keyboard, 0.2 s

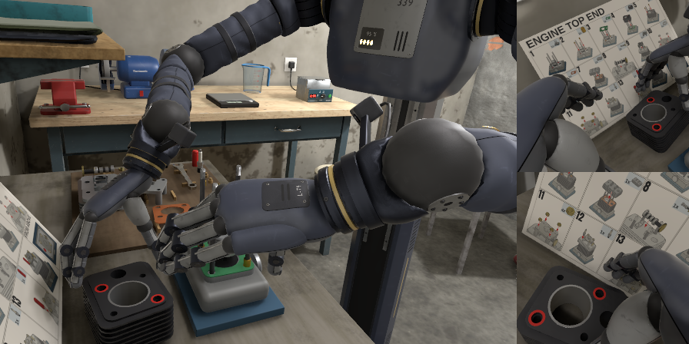R -170 339 467, 20 93 -29, -83 0 -56, 96, tips 15 -12 123, 21 106 124, 4 106 126, -12 107 121, -28 105 102. L -18 235 356, -32 89 33, 95 29 14, 96, tips 15 12 123, 21 -106 124, 4 -106 125, -13 -107 122, -28 -104 102. Base. Camera 1286, 3 36 93, 100 -7 0

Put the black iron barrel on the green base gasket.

R> a4 f3 w6 k4 l3 L> a31 f31 w14 i5 q7 l4
